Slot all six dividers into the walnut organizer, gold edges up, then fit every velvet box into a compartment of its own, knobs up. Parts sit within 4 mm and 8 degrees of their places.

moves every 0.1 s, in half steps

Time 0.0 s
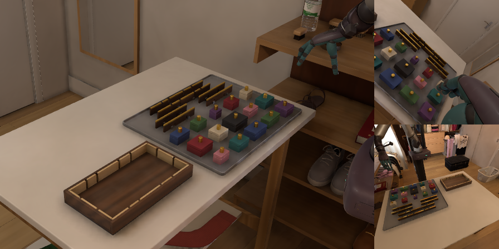C532 R612663600500600500413500549096t515488623i521606624m504606625r487607622l472604602e640561518

R501498498
hold
Ri501500500r500489501l500498501
Ri502500500m501500500r500458494l502476507
Ri502500500m502500500r502437467l506446496
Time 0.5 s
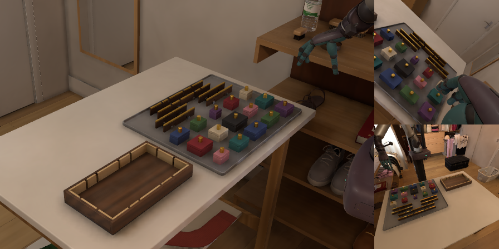C532 R612663600500600500413500549096t515488623i523605624m505606625r487576620l473588608e640561518

Rm502500500r503450448l507440468
Rl505463455
Rl501490465
R501500498l500500486
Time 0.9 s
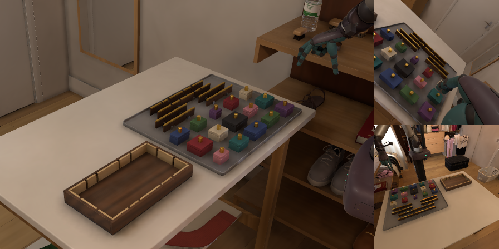C532 R612663600500600500413500549096t515488623i523606624m506606625r490539571l478539564e640561518

Rt500501500i500499500m500499500r500501495l500501494
R484500509t500512501i500485501m500488500
R457500525
R420502546500504500500t500514501i501487500m500488500
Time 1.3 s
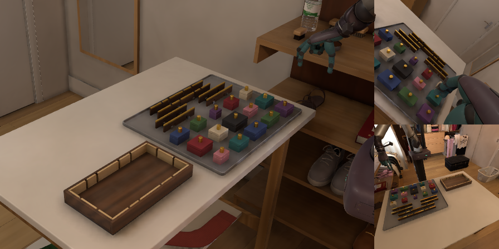C532 R609663602500600500413500549079t515499624i523591625m506595625r490540566l479539560e639561519

R388504565500506500500t500512500i501489500m500488500
R367506576500510500500t500513500i500488500m500488500
R356508583502510501500t500512500i500488500m500488500
R354510585502510501500t500512500i500488500m500488500
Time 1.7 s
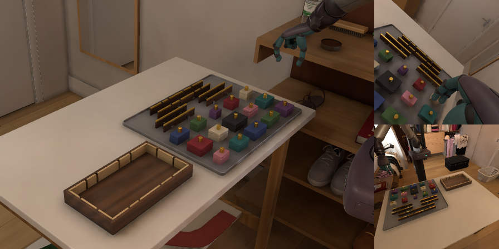C532 R589664615500600499415501553049t515514624i524577625m506580625r490540566l479539560e632566528

R353512586502510501500t500510500i500488500m500488500
R353516586502510501500t500509500i500493500m500488500
R354520585502510501500t500509500i500495500m500495500
R355526583502510501500t500503500i500497500m500495500
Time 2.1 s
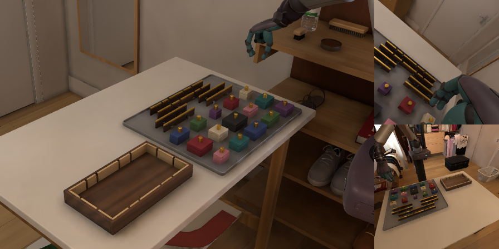C532 R565667629500600499418501558027t515526625i524567625m506568626r490540566l479539560e618577539

R357530581502510501500t500504500i500497500m500496500
R371532573502510501500t500504499i500497499m500497499
R392532562t501513496i499493498m500494497r500500497l500500498
R426524542t500504499i500498499m500498499r500500499l501500500
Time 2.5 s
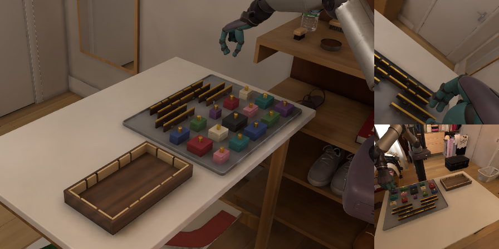C532 R545672641500600499421501561013t516534622i523561624m506562624r490540565l478539559e603593548

R460512522t501507498i499497499m500496499r500500498l500500498
Rt501509498i499496499m500495499r500500497l501500497
Rt499495502i500504502m500503502r500500501l500500501
Rt499491503i501505502m500505502l500500502
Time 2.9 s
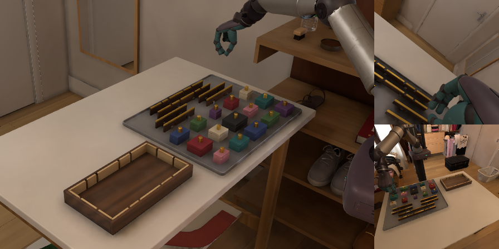C532 R542673643500600500421500562011t516536623i523562625m506562625r490540564l479539558e600599550

R501500498r500500502l500500502
Rr500500501l500500501 B501501500
B508505500
R501498498 B521513500
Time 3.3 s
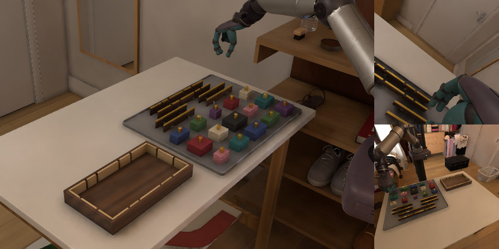C532 R540673643500600500421500562020t515529625i524564626m506565625r490540566l479539560e599599550

B534522500
B544528499
B549531499
B549531499
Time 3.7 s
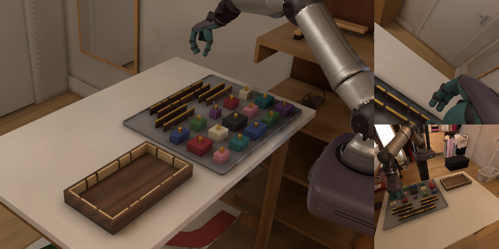C532 R518674642500600500421500562021t515529625i524564626m506565625r490540566l479539560e579600549

B543528500
B533521500
B520513500
hold
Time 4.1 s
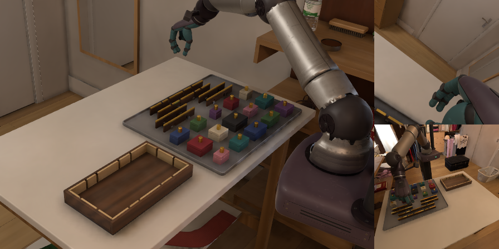C532 R503674641500600500421500562021t515529625i524564626m506565625r490540566l479539560e562599548

hold
hold
hold
hold
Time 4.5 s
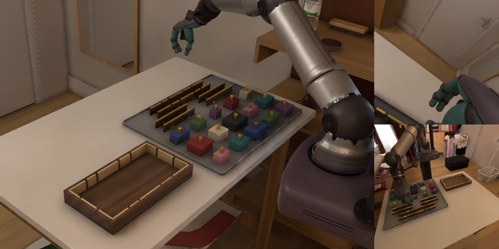C532 R504674641500600500422500562021t515529625i524564626m506565625r490540566l479539560e562599548

hold
hold
hold
R501500498
R501508498e497514501
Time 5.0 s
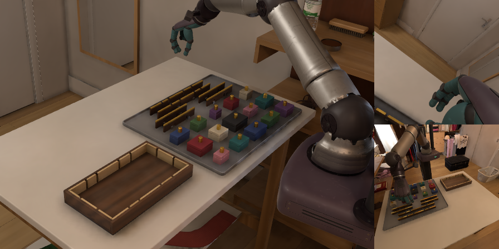C532 R504674641500600500422500562021t515529625i524564626m506565625r490540566l479539560e562599548

R501522498e497528501
R501540496e499544502
R501554496e499556502
R501568496e499564502
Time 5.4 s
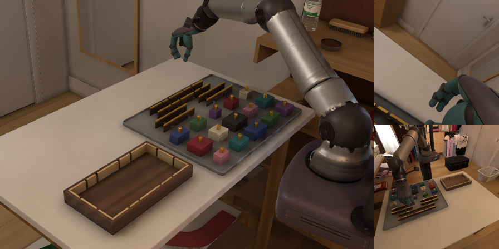C532 R504681641500600500421500562021t515529625i524564626m506565625r490540566l479539560e562605548

R501568498e499566502
R501564498e499564502
R501556498e499560502
R501554498e497558501
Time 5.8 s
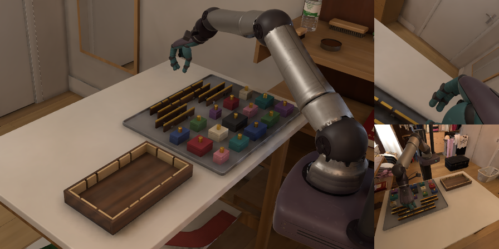C532 R504691641500600500421500562021t515529625i524564626m506565625r490540566l479539560e562615549

R501552498e497556501
R501550498e498554499
R501548498e500554500
R501550496e500556500
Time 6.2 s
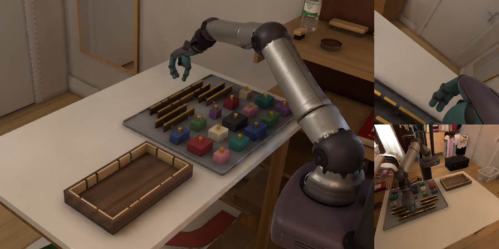C532 R504700641500600500421500562021t515529625i524564626m506565625r490540566l479539560e562623549

R503552497e500558500
R503552499e498560499
R501544498e498556499
R501530498e498542499
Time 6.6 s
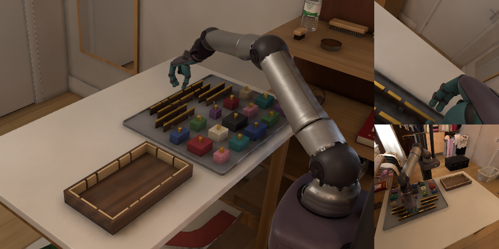C532 R504708641500600500422500562021t515529625i524564626m506565625r490540566l479539560e562632548

hold
hold
hold
hold
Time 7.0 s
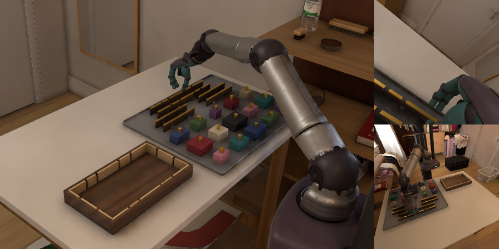C532 R504709641500600500422500562021t515529625i524564626m506565625r490540566l479539560e562635548

R496520499t500506500i500494500m500495500
R494538498
R494548498t500506500i500494500m500495500
R496540499t500505500i500494500m500495500
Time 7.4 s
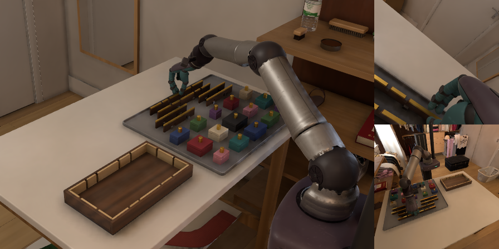C532 R503714641500600500421500562008t515535625i524558626m506559625r490540566l479539560e562637549

R501526498t500505500i500494500m500495500
Rt500505500i500493500m500495500
Rt500501500i500498500m500495500
Rt500504499i499496499m500499500
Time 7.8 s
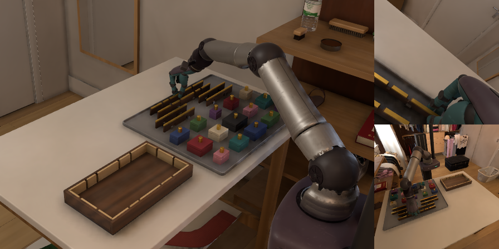C532 R503717641500600500422500562002t515537625i524554627m506554626r490540566l479539560e561638550

Rt500509497i498494497m500498498r500500499l500500499
Rt501514496i499495498m500498498r500500497l501500497
Rt501513496
R503496499t501512496r500500497l501501497
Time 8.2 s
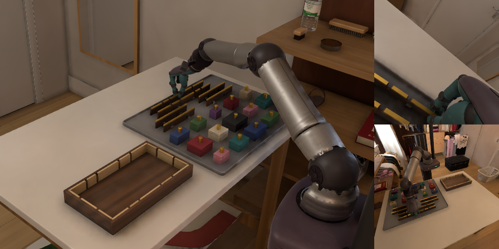C532 R503717641500600500422500562001t515537625i524552626m506554625r490540563l479539557e561638550

R501470498r500500497l501500498
R500436494r500500497l500500498
R494398475r500500497l500500498
R486380449
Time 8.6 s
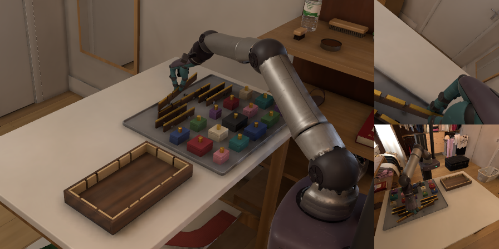C532 R503707640500600500422500562001t514538625i524551626m506556625r491540560l479540554e562635548

R472398410i499498499m500495498r500501497l500501498
R463430375
R457464351
R454482340t504512497r499501499l500501498
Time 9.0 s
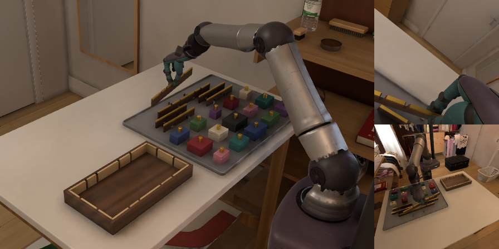C532 R497696621500600500422500562001t514538625i524551626m507555625r491541557l479541552e561618535

R453492337
R454496335
R454498335r500502499
R454498335
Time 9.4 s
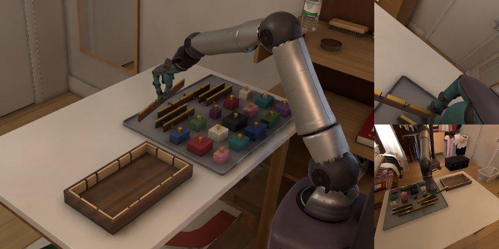C532 R489696595500600500422500562001t514538625i524551626m507555626r490542556l478541551e560606519

R453500337
R453500337
R453500337
R453498337
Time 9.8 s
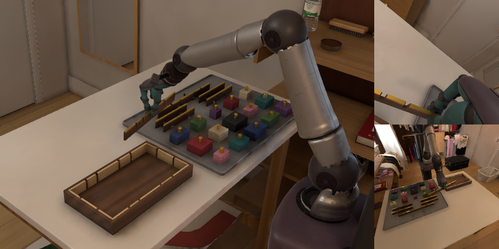C532 R481696569500600500422500562001t514538625i524551626m507555626r490543556l478541551e559600503

R453498337e484484393
R452498339e485490391
R452498339
R454500340
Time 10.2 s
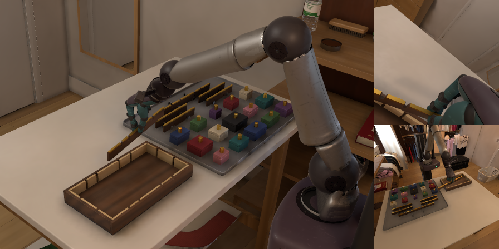C532 R473696544500600500422500562001t514538625i524551626m507555626r490543556l478541551e557597485

R454510340t505512496i500498499
R458524348
R468542381
R479554421
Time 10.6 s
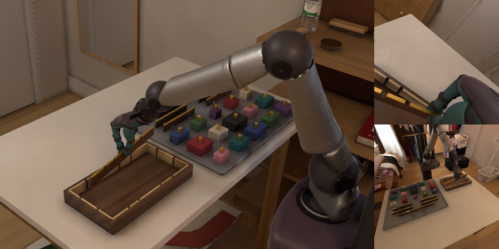C532 R467700521500600500422500562001t515538625i524551626m507555625r490543556l478541551e555599470

R489544460
R496526482
hold
hold
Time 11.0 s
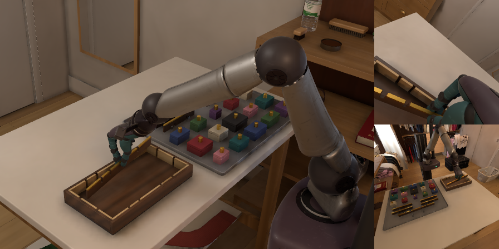C532 R465704517500600500422500562001t515538625i524551626m507555625r490543556l478541551e551601467

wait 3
R504498501
R506498502
hold
hold
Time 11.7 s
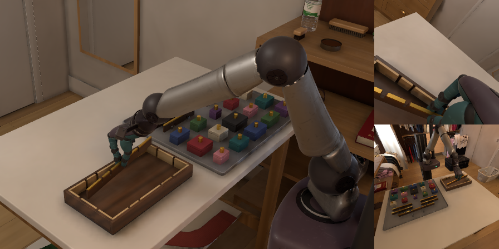C532 R466705517500600500422500562001t515538625i524551626m507555625r490543556l478541551e552601467

hold
R503500503501510498500
R501502504501520496500
R501504504503528497500
R499504504503528497500
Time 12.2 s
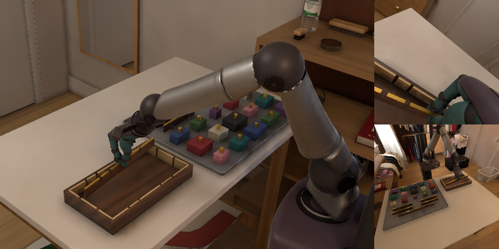C532 R466705518502600500427501568001t515538625i524551626m507555625r490543556l478541551e549603462

R501502504503522499500
hold
hold
R502498501
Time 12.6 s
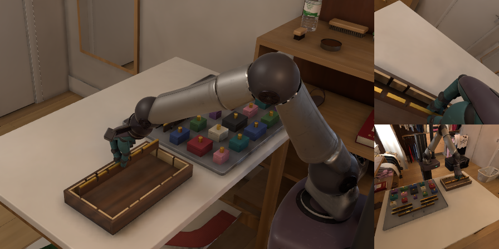C532 R466706518502600501434501575001t515538625i524551626m507555625r490543556l478541551e547606457

hold
Ri499499499
R502500501
R502502501
R500504500502498501500
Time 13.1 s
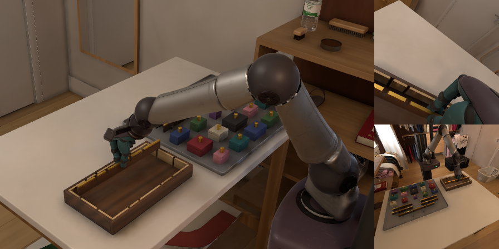C532 R465706518502600501434501575001t515538625i524552626m507555625r490543556l478541551e547606457

R500508500
R502510501
R502512501
R504512501
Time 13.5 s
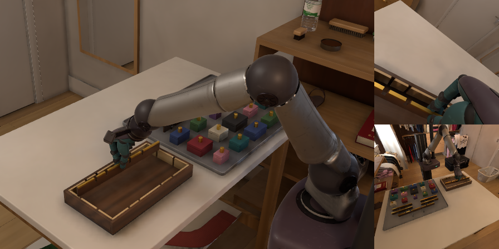C532 R465707518502600502433500574001t515538625i524552626m507555625r490543556l478541551e546607457

hold
hold
hold
hold
R504502499501496503500
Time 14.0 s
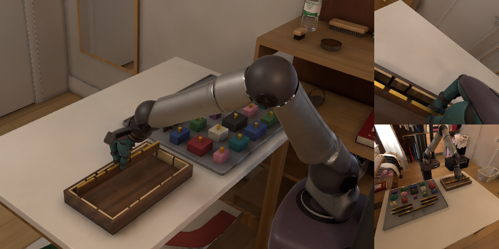C532 R465708518502600502433500574001t516538625i524552626m507555625r490543556l478541551e546607457

R505500498503492503500
R505502498
R504508499
R504514499
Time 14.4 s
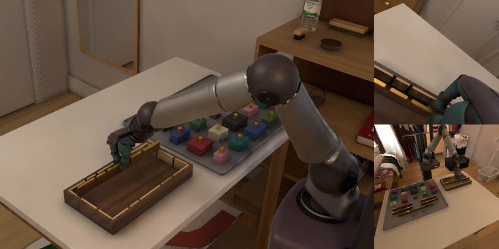C532 R465708518500600504431498572001t516538625i524552626m507554625r490543556l478541551e547607457

R504520499
R504520499
hold
Rt501512496i500498499
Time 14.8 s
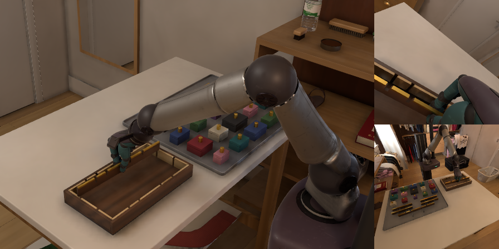C532 R465710518500600504430497572001t517538625i524552626m507554625r490543556l478541551e546607457

hold
hold
R504502499500496500500
R504498499500492500500
R504502499500492500500
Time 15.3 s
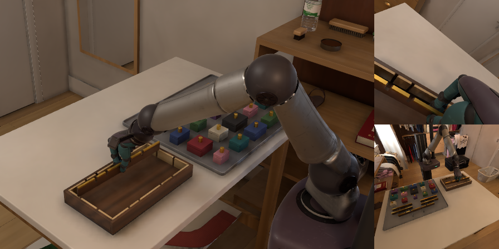C532 R465710518500600504429497571001t517538625i524552626m507554625r490543556l478541551e546607458

R504506499
R504514499
R504520499
hold
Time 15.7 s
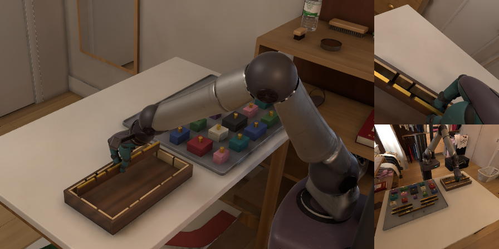C532 R465710518500600504428497569000t516538625i524552626m507554625r490543556l478541551e546607459

hold
hold
R506508500
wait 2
R506504500499494497500t500512496m499497499
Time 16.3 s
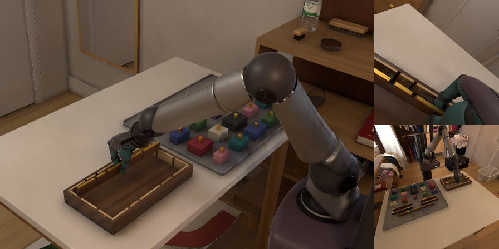C532 R465711518500600504428497569000t516538625i524552626m507554625r490543556l478541551e545607459

R506500500499490497500
R506502500
R506508500
R506514500
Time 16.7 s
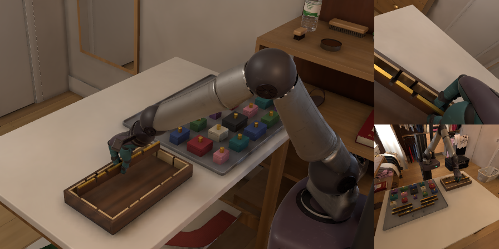C532 R465711518500600504425498566000t516538625i524553626m506554625r490543556l478541551e546606462

R506520500
R506520500
hold
hold
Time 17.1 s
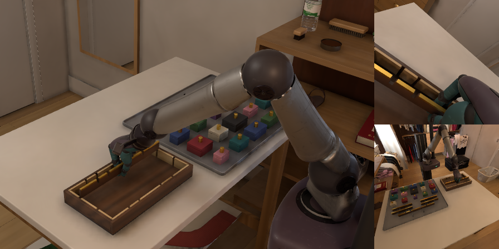C532 R466714518501600503425498566000t515540624i524552626m506553625r490543556l478541551e545607462

hold
R502502501498498499500
R502506501497496501500
R502510501496494501500i499497498m500499499
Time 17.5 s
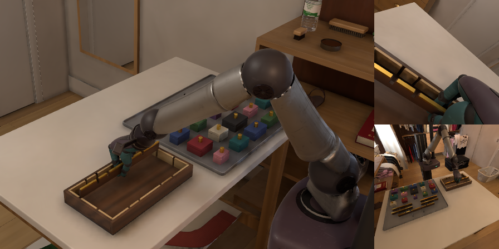C532 R466715518501600503424499566000t515540624i524552626m506553625r490543556l478541551e545606463

R502512501496492501500
R502510501496492501500
R502510501
R503506499497496501500t500509497i499497498m500499499
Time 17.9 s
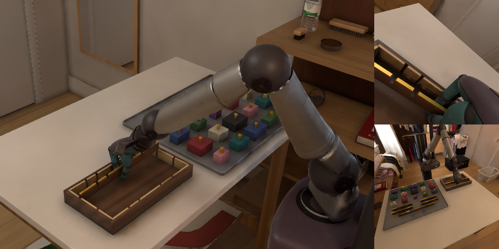C532 R466717518501600501422500563000t515540624i524552626m506552624r490543556l478541551e545606468

hold
R503500499
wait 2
Rt500505498i500498499
Rt500499500i500501500
Rt500498500i500502501m500502500
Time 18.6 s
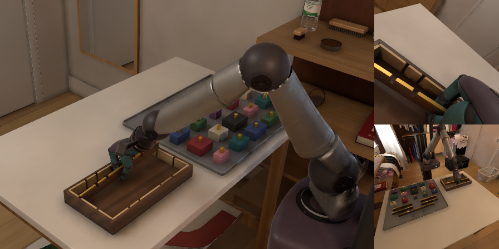C532 R466717518500600500422500562000t515540624i524552626m506552623r490543556l478541551e545606469

Rt500496500i500505501m500505500
Rt500490500i500514500m500512501r500499502l500499501
Ri501516498m500510501r500497503l500498505
Rt500494500i500510497m500507501r500498506
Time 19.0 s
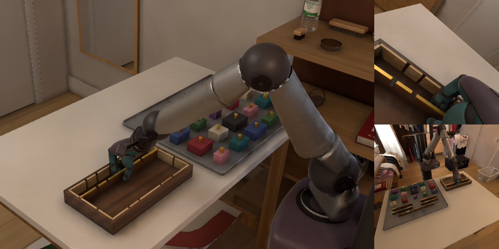C532 R466717518500600500421500562015t515531624i524562626m506560623r490541558l478540552e545606469

Ri500503499m500505502r500499504
Rm501505502l501500502
Rm501506502r500500502l501500502
R499492502i500499500m501506502
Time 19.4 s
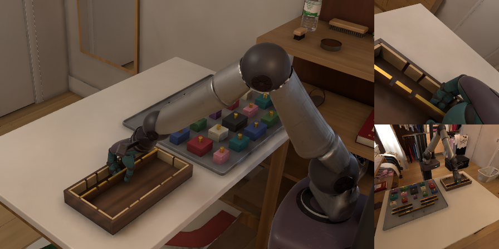C532 R466717518500600500422500562019t515529624i524565625m506562624r490540563l479539557e545606469

R500478500m500507502r500500502l500500502
R500466500m500507502r500500502l500500502
R501456498r500500502
R501462498r500500502
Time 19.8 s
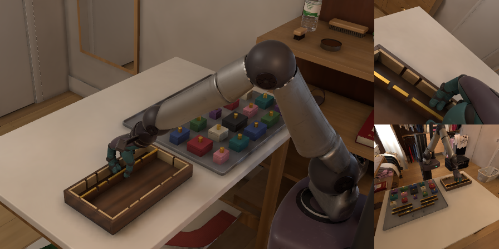C532 R466712518500600500421500562023t515529624i524565625m506568626r490540565l478539559e547604468

Rm500498499
R502488501m500497499
Rm500497499
hold
Rm500499500
R504492501
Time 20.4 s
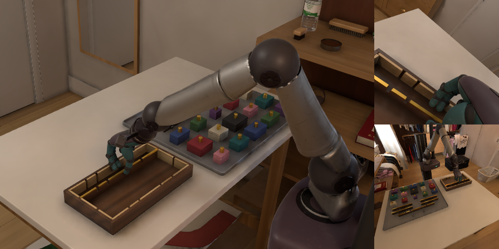C532 R466710517500600500421500562021t515529624i524565625m506565625r490540566l479539559e549603468

R506464508
R511436523
R524430564
R543444606
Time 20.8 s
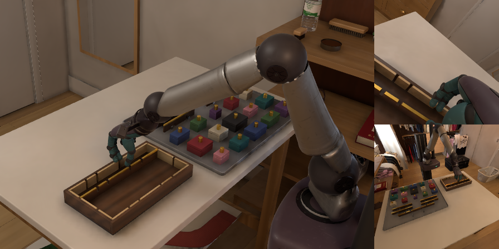C532 R467703520500600500421500562021t515529624i524565625m506565625r490540566l479539559e553600470

R555468640
R560484655
R563494660499500502500
R563496660
